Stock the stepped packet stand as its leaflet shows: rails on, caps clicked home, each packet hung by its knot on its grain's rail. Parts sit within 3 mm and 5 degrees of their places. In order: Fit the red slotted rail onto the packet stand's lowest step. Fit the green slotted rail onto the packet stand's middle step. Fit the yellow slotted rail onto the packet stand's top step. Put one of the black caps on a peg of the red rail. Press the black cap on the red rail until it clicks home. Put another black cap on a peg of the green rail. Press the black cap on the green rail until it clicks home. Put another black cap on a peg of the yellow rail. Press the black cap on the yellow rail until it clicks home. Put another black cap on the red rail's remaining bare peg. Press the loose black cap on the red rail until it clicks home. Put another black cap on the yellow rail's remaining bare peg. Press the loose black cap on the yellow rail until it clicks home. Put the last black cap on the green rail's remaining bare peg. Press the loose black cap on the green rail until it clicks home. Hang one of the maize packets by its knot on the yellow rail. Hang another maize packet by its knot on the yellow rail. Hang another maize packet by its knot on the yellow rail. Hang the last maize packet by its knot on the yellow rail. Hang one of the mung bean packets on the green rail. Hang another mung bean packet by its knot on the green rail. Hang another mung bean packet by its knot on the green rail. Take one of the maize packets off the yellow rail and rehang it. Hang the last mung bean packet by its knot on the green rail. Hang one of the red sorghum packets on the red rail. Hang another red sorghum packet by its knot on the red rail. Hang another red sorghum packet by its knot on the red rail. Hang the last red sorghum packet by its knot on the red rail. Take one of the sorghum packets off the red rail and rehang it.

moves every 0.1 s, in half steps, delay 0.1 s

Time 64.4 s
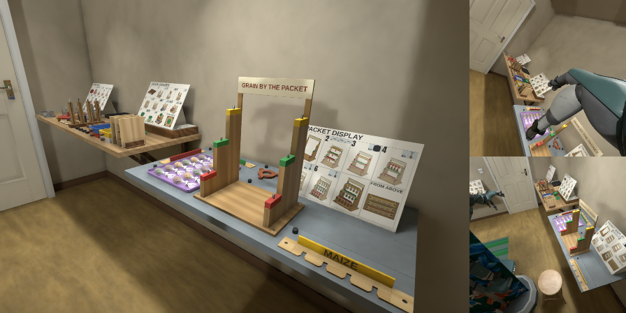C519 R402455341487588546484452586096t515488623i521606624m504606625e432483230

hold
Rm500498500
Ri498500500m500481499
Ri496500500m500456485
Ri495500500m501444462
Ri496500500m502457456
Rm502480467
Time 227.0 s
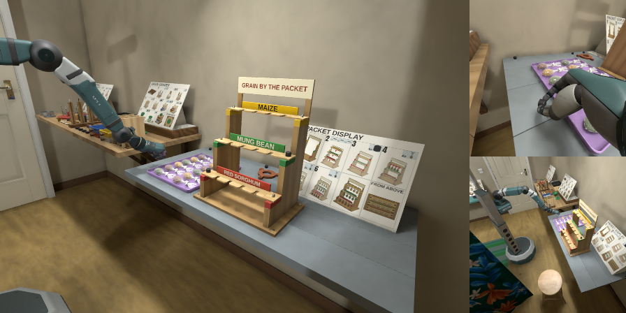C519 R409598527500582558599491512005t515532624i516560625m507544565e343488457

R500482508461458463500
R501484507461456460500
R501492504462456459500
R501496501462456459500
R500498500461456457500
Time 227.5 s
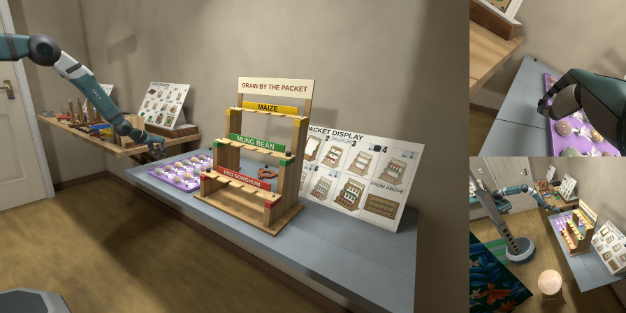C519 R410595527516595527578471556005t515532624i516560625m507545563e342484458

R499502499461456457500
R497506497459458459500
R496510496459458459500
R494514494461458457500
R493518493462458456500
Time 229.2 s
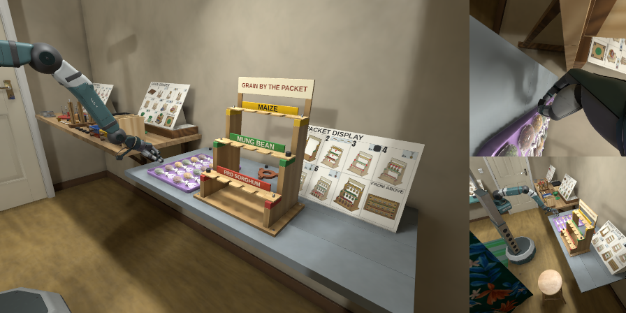C519 R410602525576565501498501600005t515532624i516560625m507545563e339491461

R500524500500500500500t500499500i500501500
R500514500t500497500i500503500
Rt500495499i500505499
Rt500492499i499509499m500499505
Rt500494500i499507500m500499504
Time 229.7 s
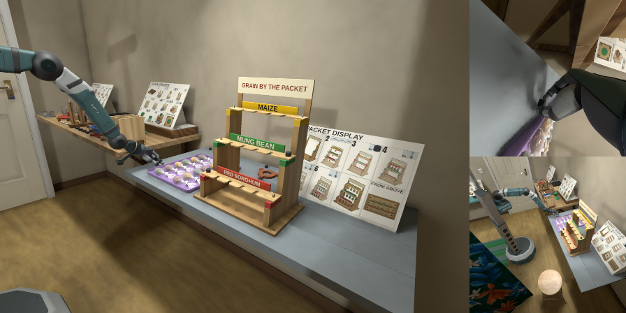C519 R410607525576565501498501600010t515530624i516563626m507545563e339496461

Rm499500506
R493490499i500501500m499500506
R482476498500498500500m499500506
R475464500501498501500m500499504
R473462498m500500502
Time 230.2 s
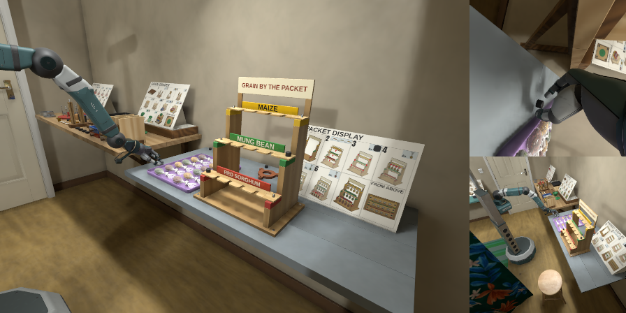C519 R408605524576565501498501600019t515523624i515570625m506544571e339493462

R482472498m500500502
hold
hold
hold
R500500500500500500500
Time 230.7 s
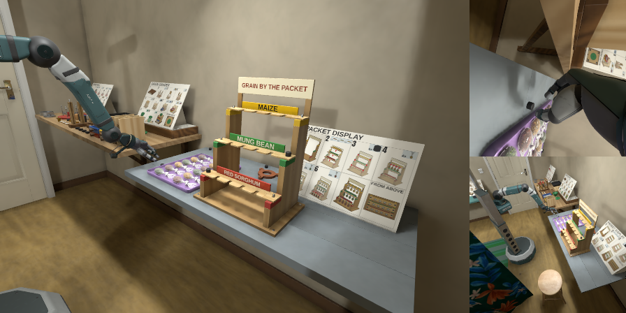C519 R404599524576565502497500600018t515523624i515570625m506543574e338485462

Rt500499500i500502501m500500501
Rt500491501i500511502m499500512
Rt500478502i504524502m499516536
Rt501471500i505526500m498547548
Rt501472497i504523497m500560538
Ri506513497m501543518
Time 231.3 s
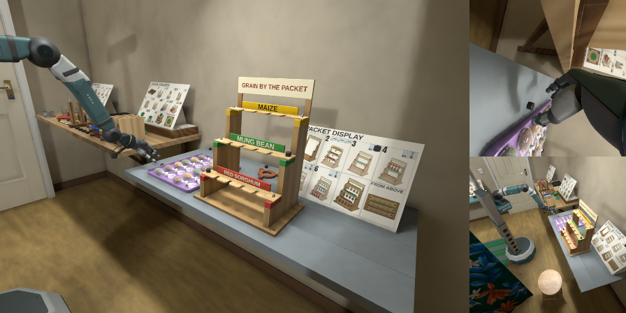C519 R404599524576565502497500600055t515505626i518592628m505556609e338485462

Rm502524502
Rm501510499
hold
Ri500501500m500503499
Rt500502501i500499501m500500499
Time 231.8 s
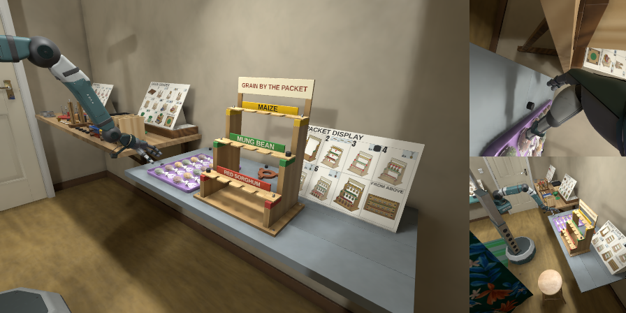C519 R404599524576565502497500600096t516488623i524605625m506605626e338485462

R503498500503504506500t499518502i500488501m500488500
R506494500506510514500t499517502
R513488501510520527500i500488500m500488500
R520482500515530538500t500508499i500490500m500488500
R523478500521540547500t500509500i500489500m500488500
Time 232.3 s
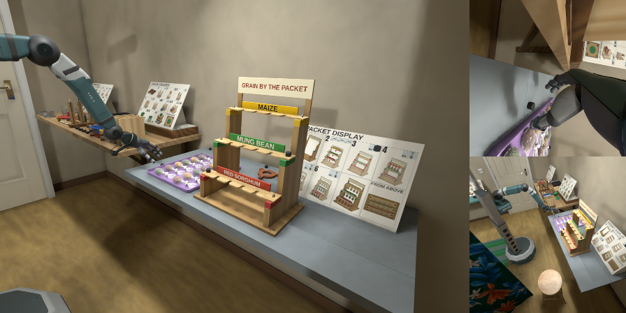C519 R405598524568573500505496600075t515504625i524593626m506594625e338484462

R523482500524548552500t500511500i500489500m500488500
R523482500522552554500t500511500i500489500m500488500
R523484500521554552500t500509500i500488500m500488500
R520486500520554548500t500509500i500495500m500490500
R516490499518552544500t500502500i500494500m500495500
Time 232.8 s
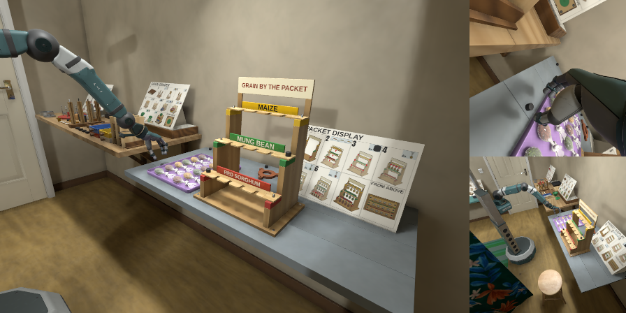C519 R410594524525597497552489585044t515517625i524576626m506576625e341481458

R511492497514542534500t500504500m500497500
R509494497508530523500t500502499
R504496499504518513500t501507499i500496499m500496499
Rt500502500i500499500m501500500
hold
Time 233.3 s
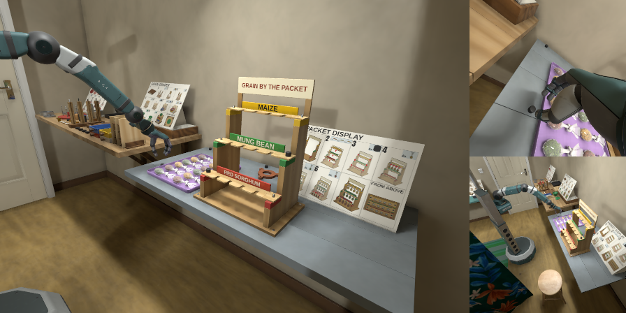C519 R411593524497600504579500561031t515524624i524570626m506569625e343482457

R501500499500500500500i500501500
Rt500499500
Rt500502500i500498500m500499500
R499510501t500504499i500498500m499498499
R500526503t501511497i499495499m499495498
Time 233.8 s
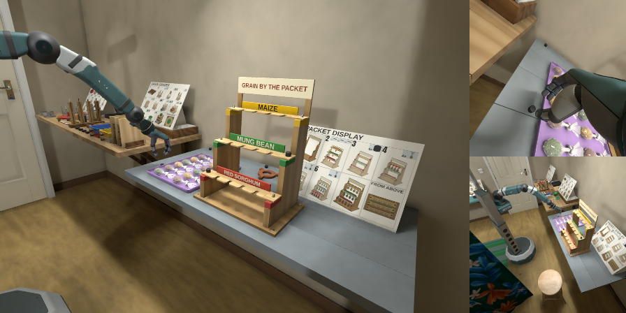C519 R412593524496600505580500560030t515524625i524569625m507570625e343483457

R503542503t500505499i500498499m500498499
R504552501t501510498i499495499m500495499
R501552501t499499502i501498501m500498502
R500540500t500499501m500498501
R500524500t499499502i501498501m500497501
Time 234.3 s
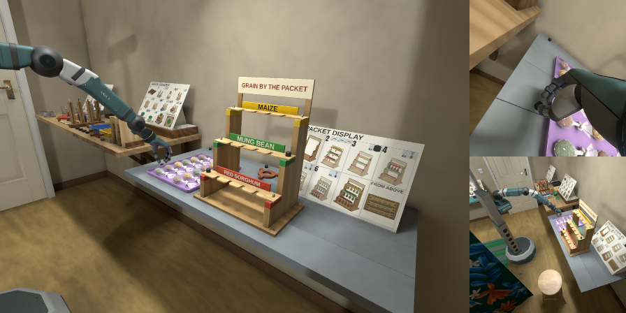C519 R412604524496600504580501561015t516534623i523564625m506564624e343494457

R500508500t500503500i500495500m500495500
Ri500494500
Rt500505500i500494500m500495500
Rt500505499i499498499m500498499
Rt501514495i498495497m500495497
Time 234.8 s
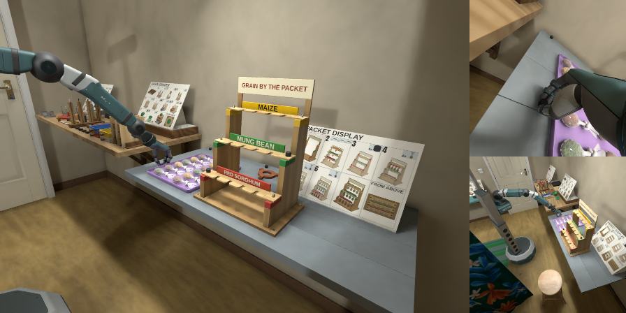C519 R412607524496600505580500561012t515533625i524559626m506560626e343497457

Rt503523491i498491496m499491495
Rt503523491i498489496m499490495
Ri498488496m499489495
R500488500t502520492m500489495
R500468500
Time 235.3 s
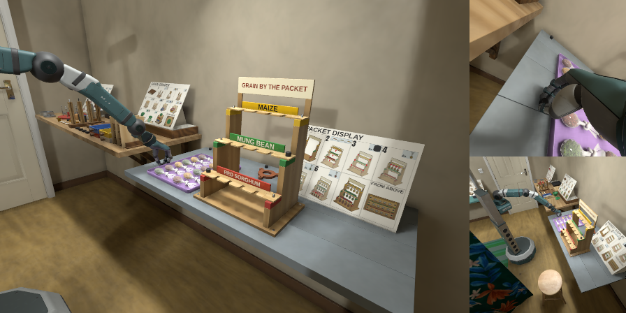C519 R412607524496600505580500561009t515537624i524560625m505560625e343497457

R500440503
R501410507
R501390513499498501500
R500378517497498503500
R497374517497498503500
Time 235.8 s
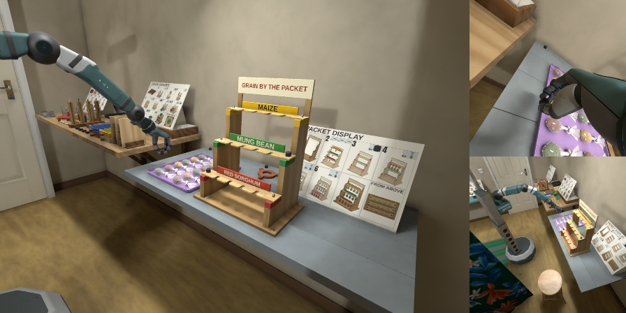C519 R412588526496600505579500561008t515537624i524559625m506560625e342480457

R496372518497498503500
R496372518499498501500
R493372518499498501500
R490372515499498501500
R491372514500498500500
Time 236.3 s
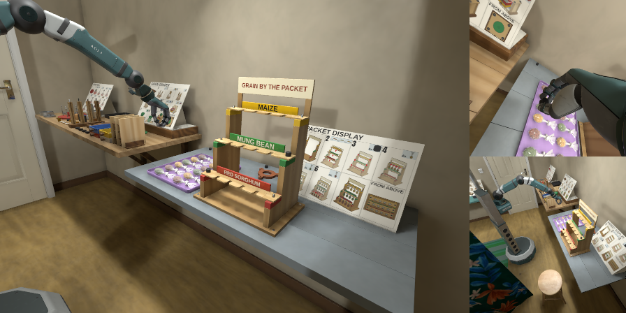C519 R411553531495600504578502562008t516537624i524559625m506560625e337459454

R490376513501498499500
R490386513501498499500
R493408510
R494434506500498500500
R496464504
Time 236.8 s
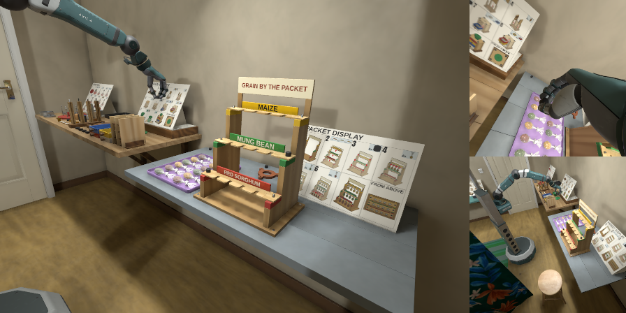C519 R409522534496600505577500564008t516537624i524559625m506560625e331445451

R497486503
hold
hold
hold
B500500497
B500500489
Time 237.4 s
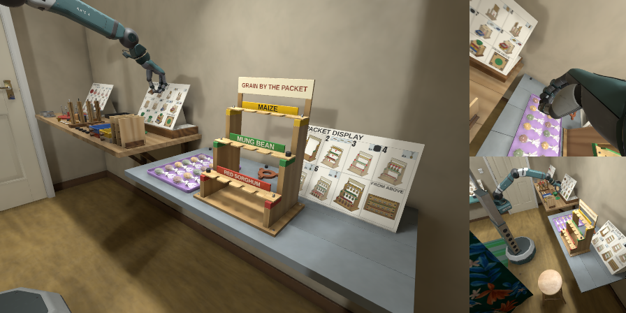C519 R408517534496600504577500564008t516537624i524559625m506560625e330443450

B500500477
R503500497 B500500465
B500500455
R501500499 B500500446
B500500439
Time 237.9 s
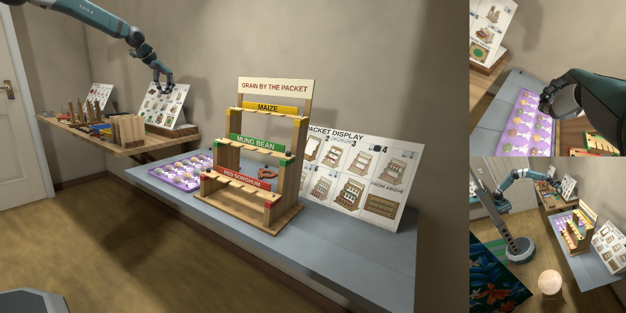C519 R423517520496600505583500556008t516537624i524559625m506560625e336443444

R501500499 B500500432
B500500427
B500500424
R500498500501500499500 B500500423
B500500423
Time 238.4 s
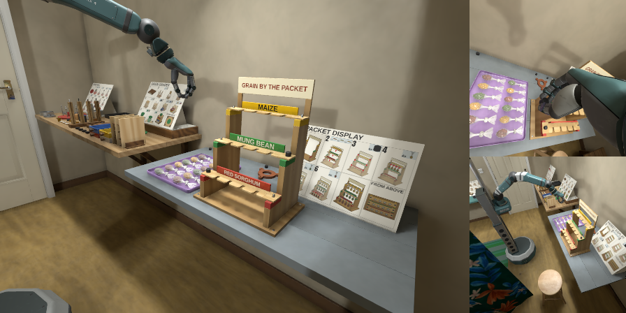C519 R453517478498600505594500533008t516537624i524559625m506560625e349443427

B500500425
B500500428
B500500433
B500500440
Rt501519492i497488495 B500500449
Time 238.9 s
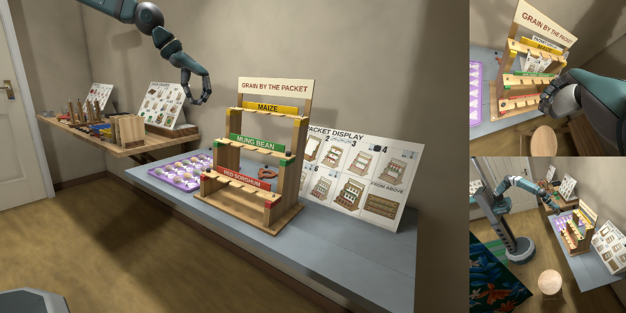C519 R472517426500600506600500505008t516537624i524559625m506560625e358443406

B500500458
R499500501 B500500469
B500500479
R500500503 B501500490
R500500503 B505500498
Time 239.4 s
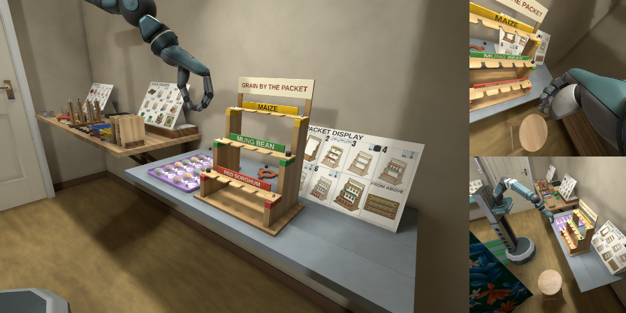C519 R475517397501600506600500491008t515536623i524559625m506559625e360443394

B515500500
B528500498
B540500496
B550500495
B557500494
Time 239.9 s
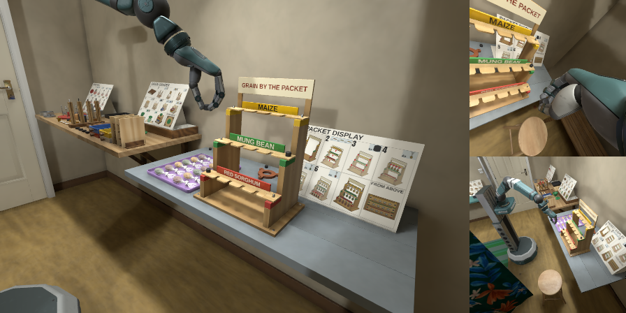C519 R484517402501600506599499490008t515536623i524559625m506559625e369443399

B561500493
B563500493
B562500493
B558500493
B551500494
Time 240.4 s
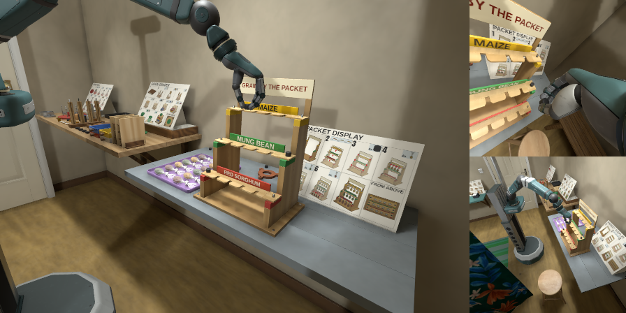C519 R512517416501600506599500488008t515536623i524559625m506559625e396443416

B542500495
B531500496
B519500498
hold
hold
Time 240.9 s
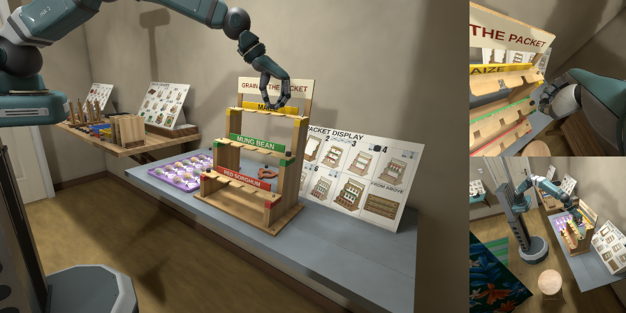C519 R529517424501600506599500486008t515536623i524559625m506559625e414443426

B501500501
B503500500
B504500500
B504500500
B505500500
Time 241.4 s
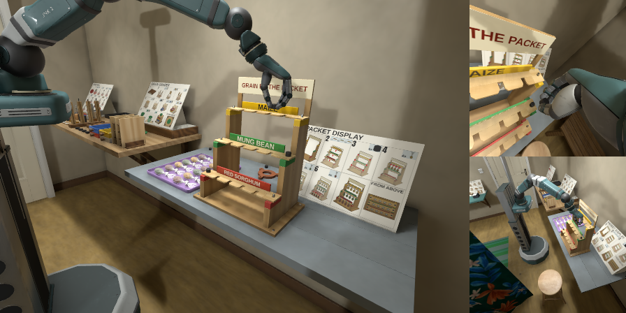C519 R530517425501600506599500486008t515536623i524559625m506559625e415443427

B506500499
B507500499
B508500499
B509500499
B510500499
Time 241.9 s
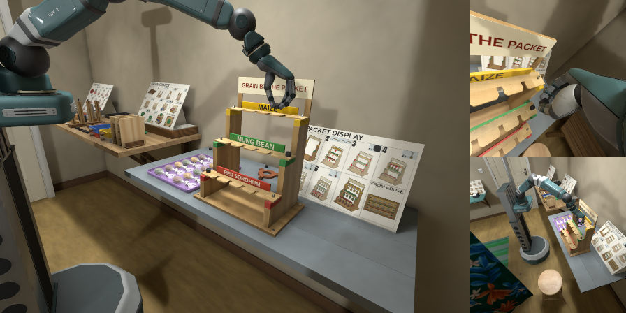C519 R533517426501600506599500486008t515536623i524559625m506559625e418443429

B510500499
B510500499
B510500499
B510500498
B511500498
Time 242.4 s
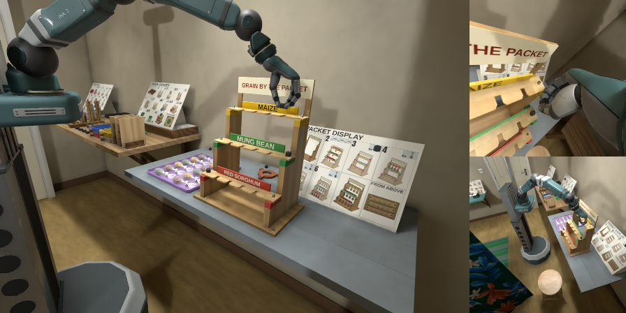C519 R538517428501600506599500485008t515536623i524559625m506559625e422443431

B511500499
B511500499
B510500499
B510500499
B509500499
